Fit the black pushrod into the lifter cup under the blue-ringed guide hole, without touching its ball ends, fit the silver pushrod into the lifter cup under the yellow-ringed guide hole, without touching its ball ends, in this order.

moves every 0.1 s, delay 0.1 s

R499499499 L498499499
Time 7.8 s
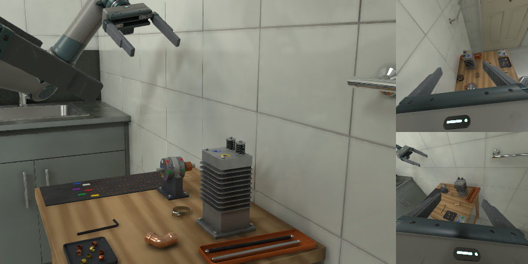C512 R460507376549545574569532435128e398551297 L473502526558554439421518441128e376528573

R500502502499501500500
R504506505498501501500
R508513511496503501500
R512518515495504502500
R515523520494505502500
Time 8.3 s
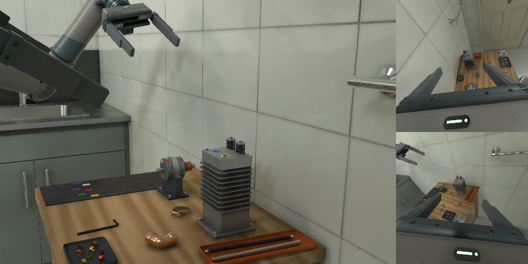C512 R462511379551549571567531432128e400551299 L473502526558554439421517441128e376528573

R518527523493505502500
R521531526493505502500 L499498499
R522534529493505502500
R524536531493506503500
R525538533493506503500
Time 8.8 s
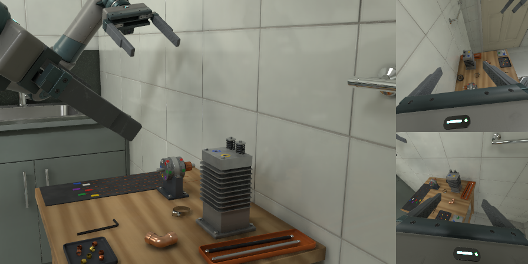C512 R472525391553558562560526424128e405553308 L473502526558554439421517441128e376528573

R527540535493506502500e512510535
R528542536493506502482e511510537
R528543537493505502500e511510539
R529543537493505502480
R529544537493505502500
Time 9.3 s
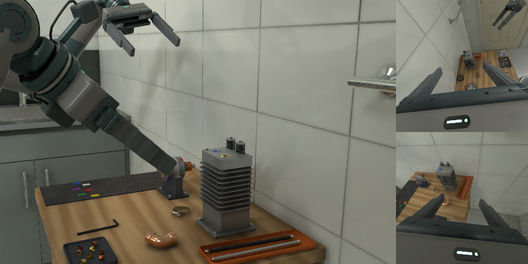C512 R485543407555566551553520418094e410557323 L473502526558554439421517441128e376528573

R529544537493506502484
R528544537493506502500
R527543536493506502485
R526542535493506502500
R525541533493506502493
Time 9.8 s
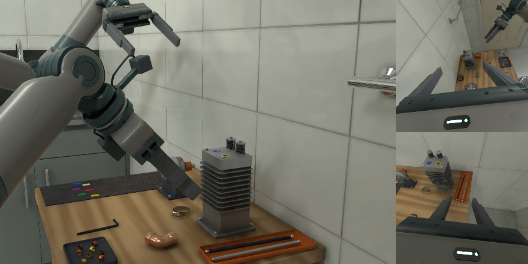C512 R497562423556573539545512412063e414558340 L473502526558554439421517441128e376528573

R524539531493506502500e510491538
R522538528493505502500e514481530
R520535525493505502500e517473524
R518532521493505502500e518469522
R514528517494505502500e516470521
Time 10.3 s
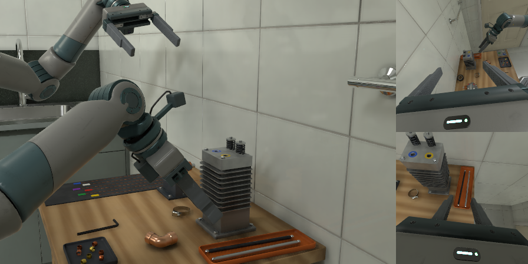C512 R507579435556579526538504408056e420550353 L473502526558554439421517441128e376528573

R511524514495504502500e513474519
R507517508497503501500e509481514
R504509504
hold
R499499499
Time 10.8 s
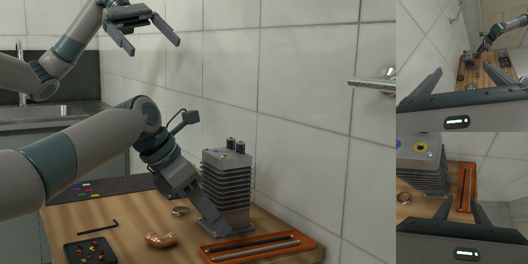C512 R511586439556581520534500406056e423543357 L473502526558554439421517441128e376528573

hold
R499498499500500500460
R501505499e502497503
R503514500e502495503
R505520500e502496504
R505521500
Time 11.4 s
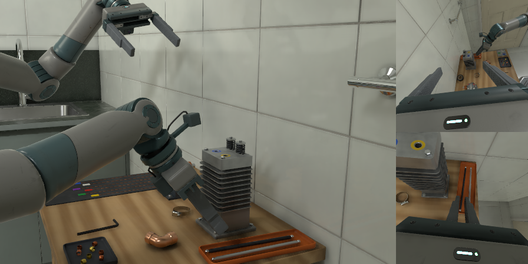C512 R512589439555581520534500406016e424542357 L473502526558554439421517441128e376528573

R503519500
R500516500
R499511500
R498507500
hold
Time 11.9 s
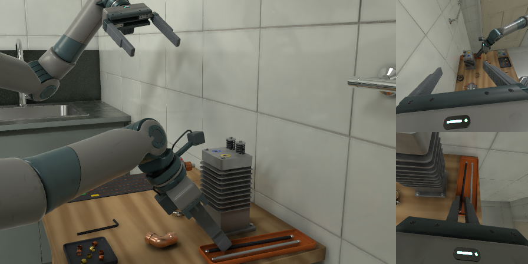C512 R513596439555581520534500406016e423544359 L473502526558554439421517441128e376528573

hold
hold
R499499500500500500484
hold
R499499500
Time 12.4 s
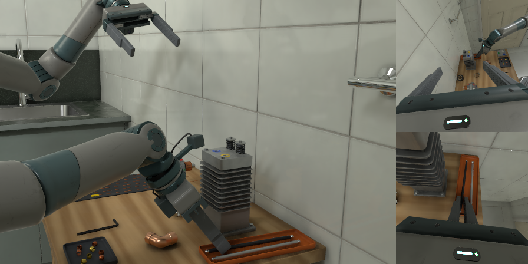C512 R513597440555581520534500406007e423544359 L473502526558554439421517441128e376528573

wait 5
R498498499
hold
R498498499
R498498499
hold
hold
hold
Re502495501
Re506486499
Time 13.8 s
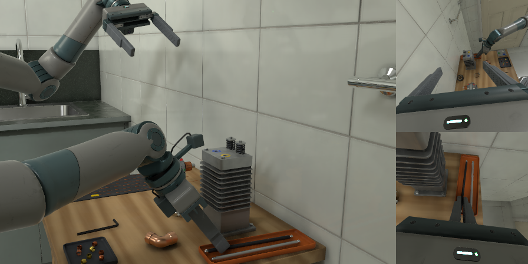C512 R513597440555581520534500406007e423544359 L473502526558554439421517441128e376528573

Re509479497
Re510475496
Re510474497
R499494499e510472498
R499485499e509473498
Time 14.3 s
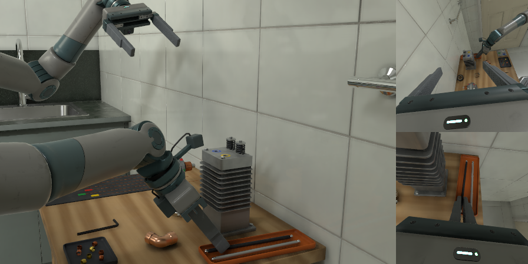C512 R513597440556581520534499406007e427534356 L473502526558554439421517441128e376528573

R500473498498498498500e508475498
R501463498493495493500e507473497
R503455497485489487500
R505449497478485481500
R506445497474481478500
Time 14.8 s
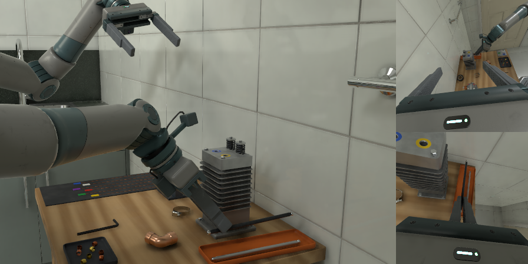C512 R514582439564576515542482411007e430521354 L473502526558554439421517441128e376528573

R507442498471479477500
R506441499470478479500
R506440501469477480500
R504440504469477482500
R503441506469476483500e499445505
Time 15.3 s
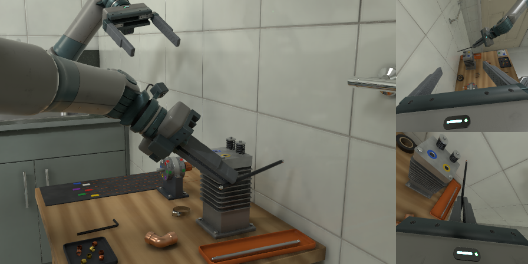C512 R517557439581558509553434447007e432501355 L473502526558554439421517441128e376528573

R500443509469476484500
R498445511469475484500
R496448514469475485500
R494452516469475486500e493458505
R492456519469475486500e491458506
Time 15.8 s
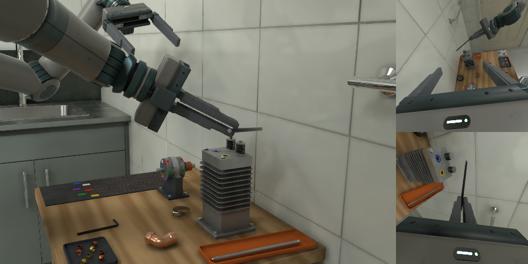C512 R517535444588544517544410504007e430478356 L473502526558554439421517441128e376528573

R491460520469474487500
R490463522469473487500
R489466522469473487500
R488470522469473487500
R487473522469473488500
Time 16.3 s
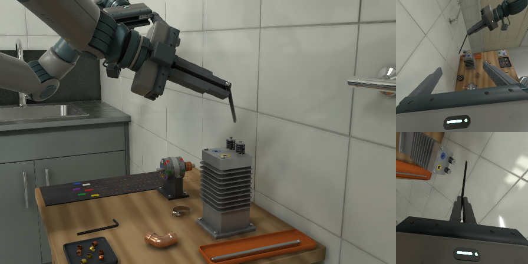C512 R513520454586538533514419557007e425459359 L473502526558554439421517441128e376528573

R487477521468473489500e484467513
R488479520468473489500e487475510
R488483520468473489500e488479510
R489486518468473489500e488480514
R489490516470474491500e487480518
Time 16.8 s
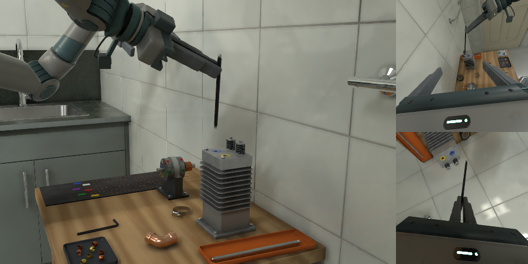C512 R509512463577545546474456586007e418447364 L473502526558554439421517441128e376528573

R491493513473477492500e485479523
R492495509475479494500e480476531
R494497507479483494500e482481530
R496497504485487496500e490491520
R496499504489490497500e500503507
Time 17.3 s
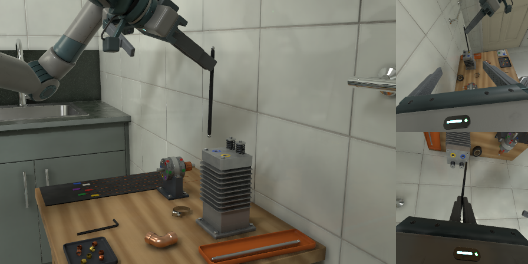C512 R506510468567555550446490583007e411438373 L473502526558554439421517441128e376528573

R497500501490492498500e509512496
R496501501492494498500
hold
hold
hold
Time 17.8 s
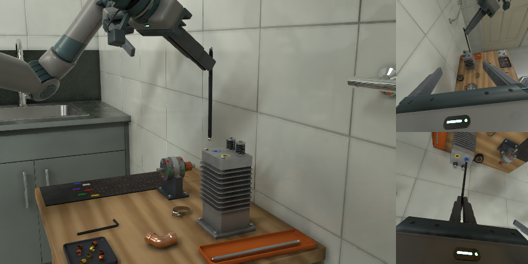C512 R506511468564559549439500579007e413440372 L473502526558554439421517441128e376528573

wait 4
R498499498
hold
hold
hold
R503503503e512517498
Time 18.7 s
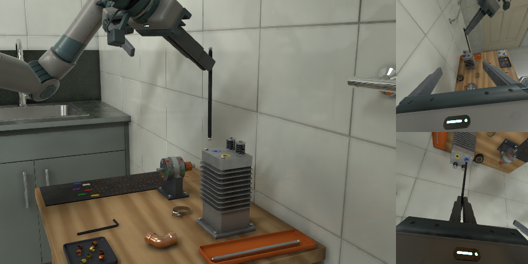C512 R506511468564559549439500579007e413440372 L473502526558554439421517441128e376528573

R508507506e519529497
R510511507e520533498
R509511506500500500500e516528501
R505510504e511521502
R500508502e509517500
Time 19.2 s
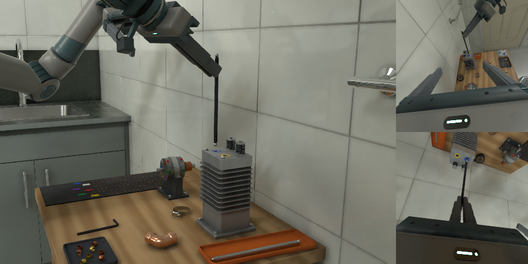C512 R509515471564559549439500579007e419450371 L473502526558554439421517441128e376528573

R499507499e506512500
R498507499
R499509499
R498511499e507515499
R498515499e510521496
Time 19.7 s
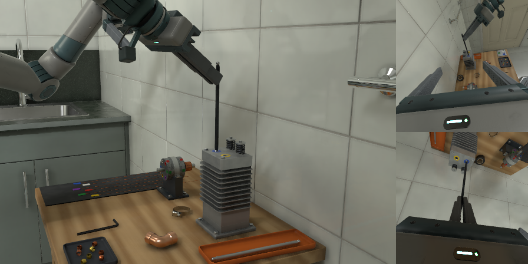C512 R510519471564559549439500579007e421453370 L473502526558554439421517441128e376528573

R498520499
R498527499
R498531499e512529499
R497535500e514536496
R498537499
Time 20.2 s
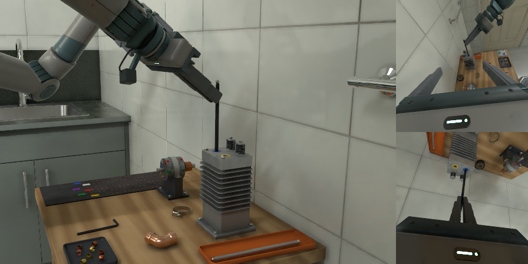C512 R509531471564559549439500579007e426464368 L473502526558554439421517441128e376528573

R499537499
R499535499
R498530499
R498525499
R498519499
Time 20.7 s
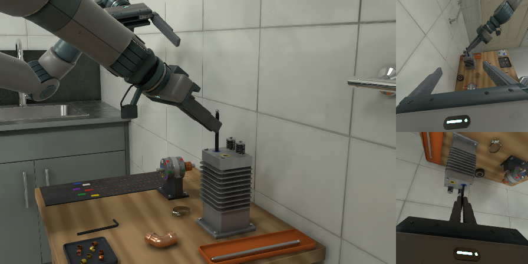C512 R510546471564559549439500579007e429476367 L473502526558554439421517441128e376528573

R498514499
R498511499
R498508499
R498505499
hold
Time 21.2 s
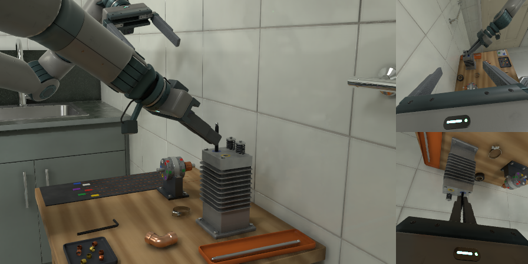C512 R510551471564559549439500579007e430480367 L473502526558554439421517441128e376528573

hold
hold
R499500499500500501513
R499499499
hold
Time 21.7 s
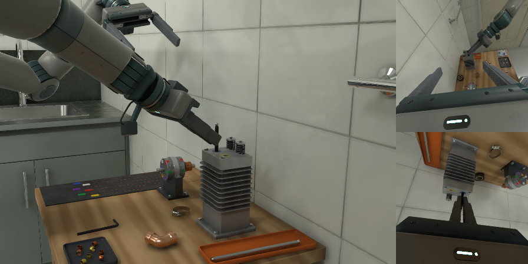C512 R510551471564559549439499579020e430480367 L473502526558554439421517441128e376528573

hold
hold
hold
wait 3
R491492494
R485486489
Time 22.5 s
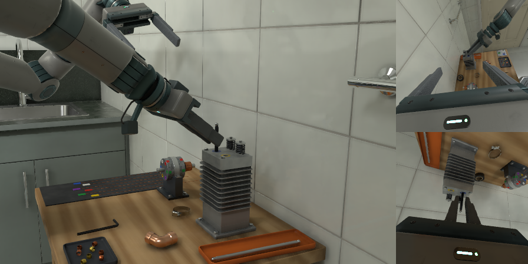C512 R510551471564559549439499579020e430480366 L473502526558554439421517441128e376528573

R482483484504505502500
R484485482509510505500
R488489481516518510500
R492493481522524513500
R495496481526529515500
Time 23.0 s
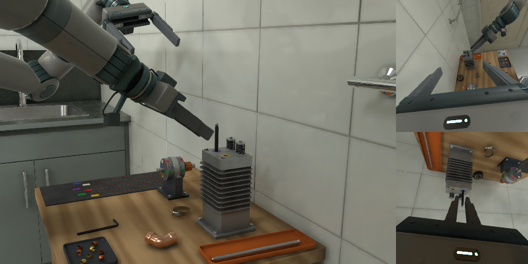C512 R504545465566558547451485586020e431481355 L473502526558554439421517441128e376528573

R496499480527530515500
R498501480527530515500
R500504479527530515500
R502507480527530515500
R503509479527531516500
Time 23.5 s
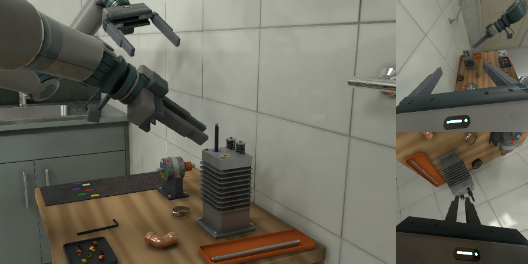C512 R503546456572557539498444583020e432497348 L473502526558554439421517441128e376528573

R504511479527530516500
R504513480527530516505
R505515480527530515500
R506517481526530515511
R506519481526530515500
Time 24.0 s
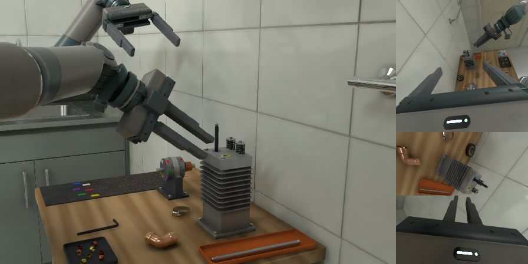C512 R505551448574561530545423545032e431514346 L473502526558554439421517441128e376528573

R507520481526530516507
R506521482526530516500
R506523482526530516508
R506524483526530516500
R506526484526530515507
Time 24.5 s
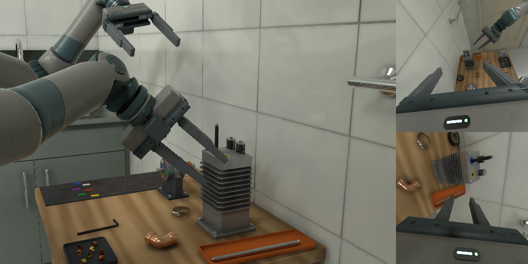C512 R508561440570568522571431489047e428529348 L473502526558554439421517441128e376528573

R506527485525530515500
R505529486525530515500
R505529487525530516500
R504530488525530516500e493520508
R503529490524530515500e495513506
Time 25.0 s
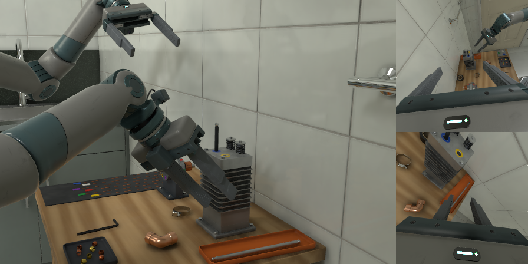C512 R511573434562576520567463436054e424541351 L473502526558554439421517441128e376528573

R503527491523529514503
R502525493520525512500
R501521495516520510500
R500514497510512506500
hold
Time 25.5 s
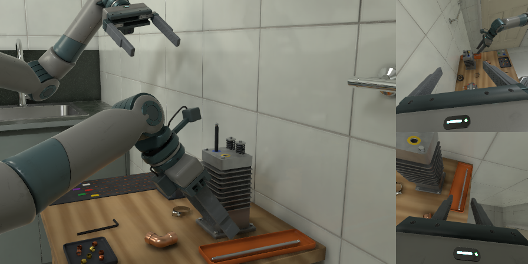C512 R513585431555581522541498409057e421547353 L473502526558554439421517441128e376528573

hold
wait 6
R499498500
hold
hold
R502508502500500500460e503495504
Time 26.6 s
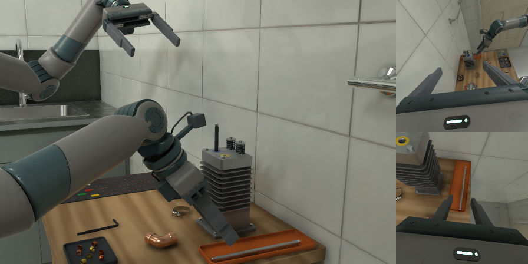C512 R513586431554581523538500408057e421548353 L473502526558554439421517441128e376528573

R505516504500500500460e504493506
R507522504500500500466e503495508
R505521503
R502517501
R500514500
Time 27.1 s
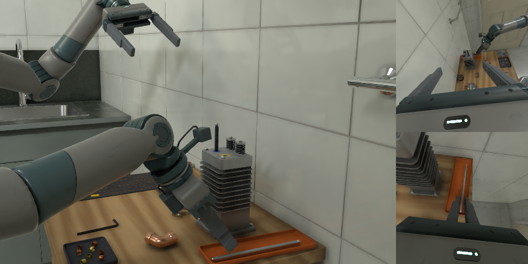C512 R515594433554581522538500408015e421547355 L473502526558554439421517441128e376528573

R499509499
R499506499
R499502499
hold
hold
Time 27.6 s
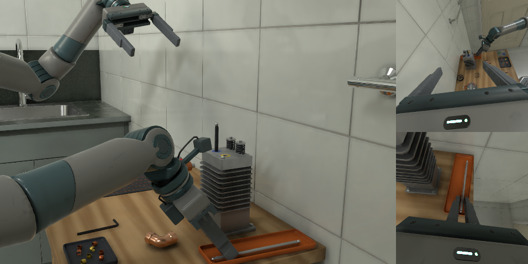C512 R516597433554581523538500408015e421548355 L473502526558554439421517441128e376528573

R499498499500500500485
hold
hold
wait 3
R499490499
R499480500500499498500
